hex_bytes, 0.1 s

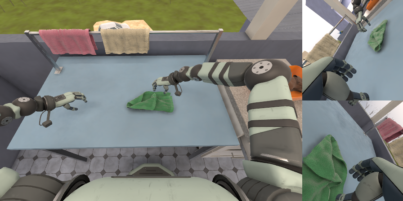R 51 592 445, -9 100 3, -93 -10 35, 48, tips 12 9 105, 18 70 106, 3 70 105, -10 71 102. L -356 547 324, 21 96 21, -69 30 -66, 46, tips 12 -10 105, 18 -69 105, 4 -68 105, -11 -69 102. Base. Head 0 57. Camera 1475, 0 84 54, 100 0 0

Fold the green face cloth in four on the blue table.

7C97BE83B82D7F775266F8008008008008008008008008008008008008008008008008008006EB800800800800800800800800800800800800800800800800800
